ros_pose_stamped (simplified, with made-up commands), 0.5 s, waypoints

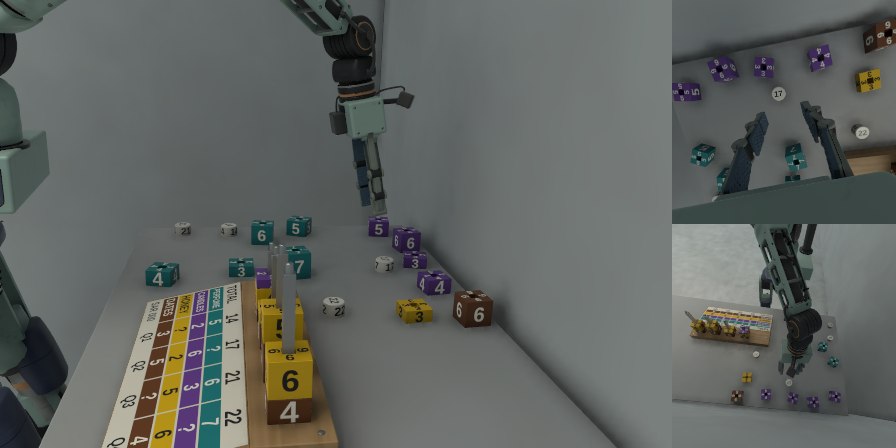R 653 26 942, 20 1 -98, 0 -100 -1, 58. Base. Camera 308 -993 1197, 25 93 -27, 97 -25 4
pose: {position: {x: 0.6529, y: 0.0262, z: 0.9424}, orientation: {x: -0.995, y: -0.002, z: -0.099, w: 0.005}}
gripper: {position: 0.0578}
base: {forward: 0.0000, left: 0.0000, turn_left: 0.000}

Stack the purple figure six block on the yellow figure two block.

pose: {position: {x: 0.7682, y: 0.1498, z: 0.8806}, orientation: {x: -0.987, y: -0.026, z: -0.157, w: 0.005}}
base: {forward: 0.0000, left: -0.0001, turn_left: 0.000}
